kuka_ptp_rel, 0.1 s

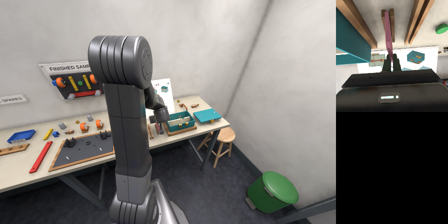R joints 38 25 104 66 22 -85, 476 -262 79, 70 -12 -70, 17 99 0, 5. Torso joints 408. Base. Camera -93 -43 613, 69 -38 -61, -48 -87 0

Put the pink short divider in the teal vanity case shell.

PTP_REL {A1 0.36, A2 -1.63, A3 -0.97, A4 -4.81, A5 1.69, A6 5.02}
GRIP(0.2)
